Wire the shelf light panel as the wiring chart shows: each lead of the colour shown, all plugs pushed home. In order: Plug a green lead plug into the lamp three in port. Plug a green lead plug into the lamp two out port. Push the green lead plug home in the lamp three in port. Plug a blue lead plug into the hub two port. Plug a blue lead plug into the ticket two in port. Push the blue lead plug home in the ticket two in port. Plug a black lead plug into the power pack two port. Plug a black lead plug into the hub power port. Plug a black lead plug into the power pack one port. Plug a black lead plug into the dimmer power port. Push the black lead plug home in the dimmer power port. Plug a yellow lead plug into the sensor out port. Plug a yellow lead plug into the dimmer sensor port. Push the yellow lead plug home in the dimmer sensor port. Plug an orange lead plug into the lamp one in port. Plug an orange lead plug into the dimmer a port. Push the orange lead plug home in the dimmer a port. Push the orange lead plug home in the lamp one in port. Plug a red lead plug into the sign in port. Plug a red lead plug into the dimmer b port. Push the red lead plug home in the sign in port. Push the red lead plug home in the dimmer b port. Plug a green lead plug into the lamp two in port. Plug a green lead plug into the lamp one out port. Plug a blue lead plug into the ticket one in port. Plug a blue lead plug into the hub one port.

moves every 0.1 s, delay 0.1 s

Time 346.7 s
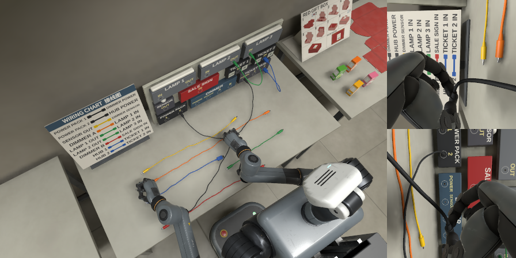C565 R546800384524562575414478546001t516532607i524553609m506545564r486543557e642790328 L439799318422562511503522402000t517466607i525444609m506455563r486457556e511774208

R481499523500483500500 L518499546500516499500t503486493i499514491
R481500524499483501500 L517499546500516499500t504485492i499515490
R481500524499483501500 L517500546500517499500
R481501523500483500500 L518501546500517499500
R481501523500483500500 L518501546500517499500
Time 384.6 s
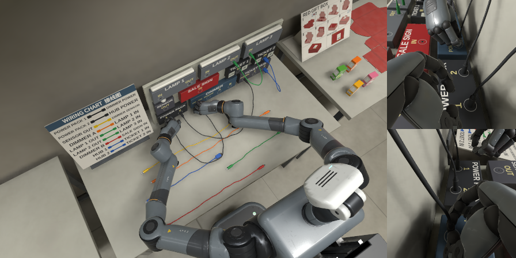C565 R505812430457560568411482459000t516534607i525556609m506545564r486542557e623762371 L466800397462563568424521438009t517471608i526436609m506456574r487460567e466748266

R497501505510500483500
R497501505510501483500
R498501505509501486500
R498500505502500497500
R499499505494500509500
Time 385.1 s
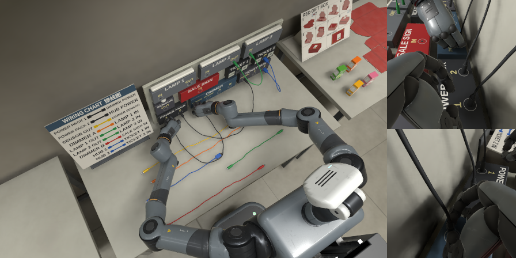C565 R505812431475556579410516459000t516534607i525555609m506545564r486542557e617751378 L465800397462563568424521438009t517471608i526436609m506456574r487460567e466748266

R499498505490500515500
R499498506490500516500
R499498506490500517500
R499498506491500517500
R499498507491500517500
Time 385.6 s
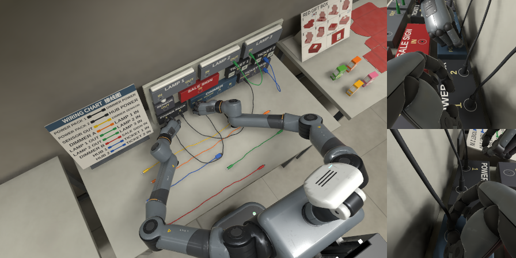C565 R505812431460560569410487459000t515534607i525555609m506545564r486542557e622760373 L466800397462563568424521438009t517471608i526436609m506456574r487460567e466748266

R499498507492500514500
R499499505498500503500
R498499504505501492500
R498499504506501492500
hold
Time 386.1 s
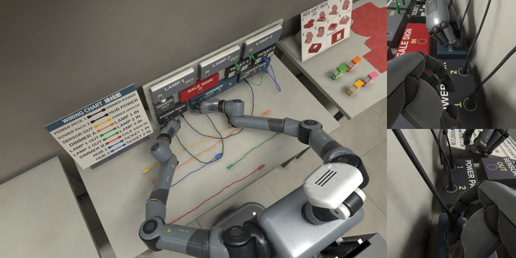C565 R505812431453560565412474460000t515534607i525555609m506545564r486542557e622764370 L465800397462563568424521438009t517471608i526436609m506456574r487460567e466748266

hold
hold
R497500504504500493500
R496500504509500486500
R496500504510500484500
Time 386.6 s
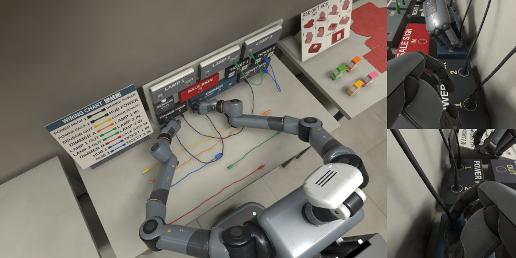C565 R505812431459560569410485459000t515534607i525555609m506545564r486542557e622762371 L466800397462563568424521438009t517471608i526436609m506456574r487460567e466748266

R497500504509500486500
R498500505502500497500
R498499506494500509500
R499499507490500515500
R499499507490500516500t507523487i498478482
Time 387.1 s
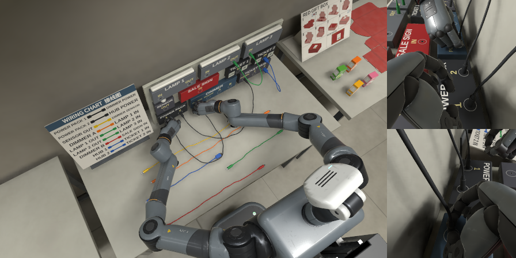C565 R505812431462560570409491459000t515534607i525555609m506545564r486542557e620758374 L466800397462563568424521438009t517471608i526436609m506456574r487460567e466748266

R499499507490500516500
R499499507492501514500
R498499506499501503500
R497500505505500492500
R498499505505500492500
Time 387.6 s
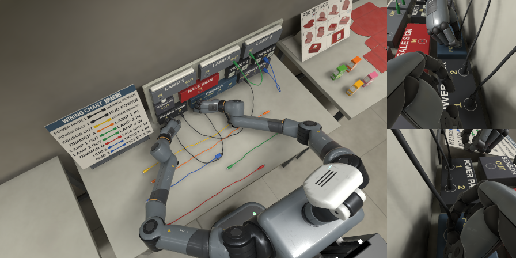C565 R505812432452560564412472461000t516534607i525555609m506545564r486542557e622765369 L466800397462563568424521438009t517471608i526436609m506456574r487460567e466748266

hold
hold
hold
R498500506
hold
hold
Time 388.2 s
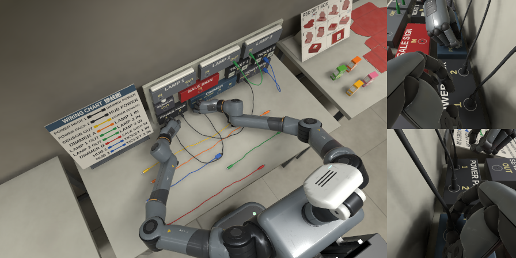C565 R505812432455560566411477460000t517534607i525555609m506545564r486542557e621763371 L466800397462563568424521438009t517471608i526436609m506456574r487460567e466748266

R498500506
hold
hold
R499500505
R500500503
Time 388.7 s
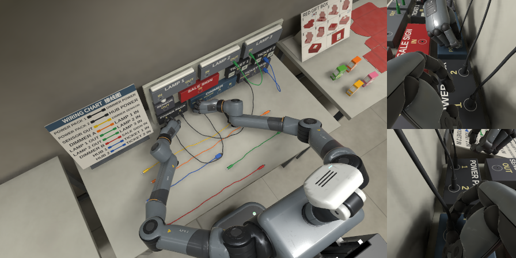C565 R505812432455560566411477460000t517534607i525555609m506545564r486542557e621763371 L466800397462563568424521438009t517471608i526436609m506456574r487460567e466748266

R501500503
R502500503
hold
R501500504
R500500505
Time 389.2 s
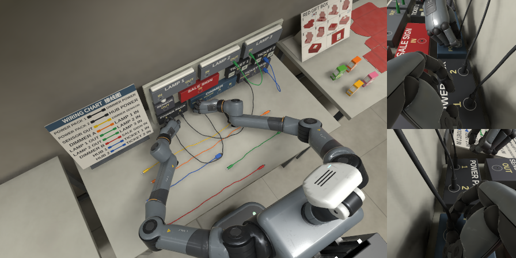C565 R505812432455560566411477460000t517534607i525555609m506545564r486542557e622763371 L465800397462563568424521438009t517471608i526436609m506456574r487460567e466748266

R499500505
R499500506
R499500507
R499500508
R499500508
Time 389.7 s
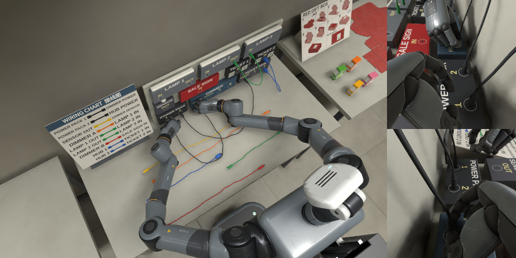C565 R505812432455560566411477460000t517534607i525555609m506545564r486542557e621762371 L466800397462563568424521438009t517471608i526436609m506456574r487460567e466748266

R499500508
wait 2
R499500506
R499500505
hold
R499500506
hold
R498500507
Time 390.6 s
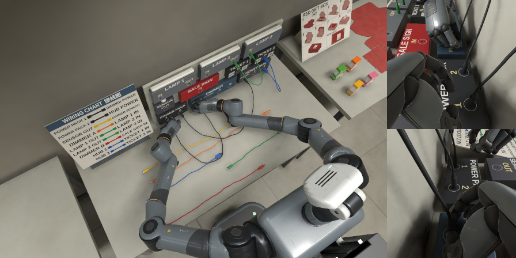C565 R504812432455560566411477460000t517534607i525555609m506545564r486542557e621762371 L466800397462563568424521438009t517471608i526436609m506456574r487460567e466748266

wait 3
R498500507
hold
hold
R499500505
R500500503
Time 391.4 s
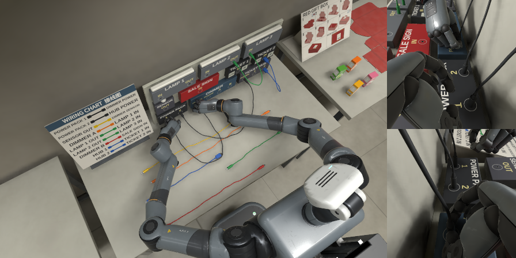C565 R504812432455560566411477460000t517534607i525555609m506545564r486542557e621762371 L466800397462563568424521438009t517471608i526436609m506456574r487460567e466748266

R501500502
R502500500
R502500499
R502500498
R502500498
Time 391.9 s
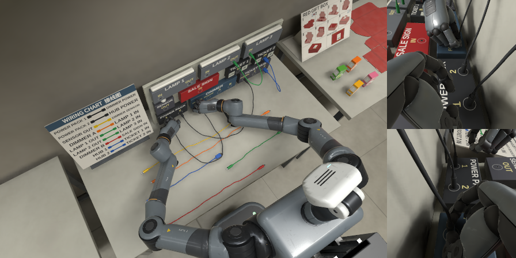C565 R504812432455560566411477460000t517534608i525555609m506545564r486542557e622763371 L465800397462563568424521438009t517471608i526436609m506456574r487460567e466748266

R502500498
Rt507523486i499477480
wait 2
R501500499
R500500501
R499500502
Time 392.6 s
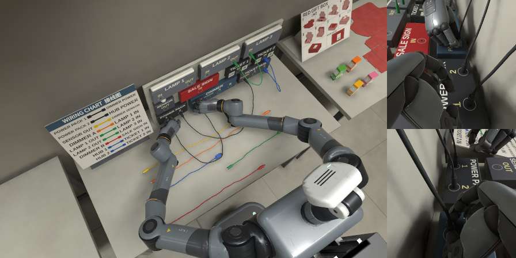C565 R505812432455560566411477460000t516534608i525556609m506545564r486542557e622763371 L465800397462563568424521438009t517471608i526436609m506456574r487460567e466748266

R499500504
R498500505
R498500506
hold
R498500505 L499501501
R499500503
